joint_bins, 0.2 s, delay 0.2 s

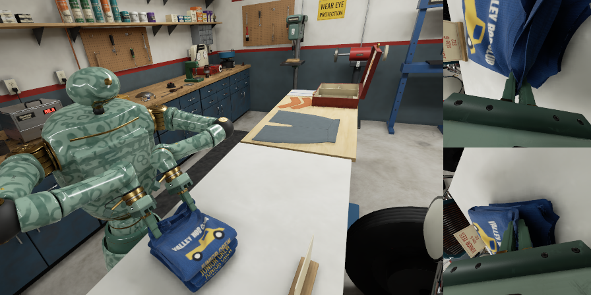R joints 106 26 -104 130 -164 107 164, 467 -71 94, 57 0 -82, -82 -1 -57, 7. L joints 95 28 -94 130 86 -118 51, 469 75 94, 57 0 -82, -82 0 -57, 8. Torso joints 237. Base. Camera 986 -279 631, -62 64 -45, 74 66 -8

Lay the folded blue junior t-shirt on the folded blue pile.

128 129 129 126 130 127 126 48 129 128 130 126 129 129 125 45 128 128 128 128
